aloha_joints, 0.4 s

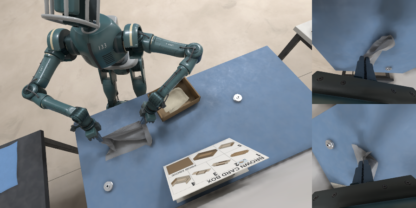R joints 86 17 -91 87 -111 73 138, 540 11 897, 34 16 -93, -84 -40 -38, 2. L joints 86 76 -95 117 98 -53 -36, 433 247 899, 26 -46 -85, 94 32 11, 3. Torso joints 350. Base. Camera 724 438 1776, -41 -12 -90, -5 99 -11
[1.499, 1.329, -1.658, 2.048, 1.702, -0.919, -0.632, 0.02, 1.496, 0.288, -1.582, 1.526, -1.931, 1.274, 2.416, 0.02, 0.350, 0.000, 0.000, 0.000]

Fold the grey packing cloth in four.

[1.468, 1.304, -1.688, 2.108, 1.616, -0.953, -0.522, 0.04, 1.453, 0.355, -1.615, 1.659, -2.000, 1.258, 2.499, 0.04, 0.350, 0.000, 0.000, 0.000]
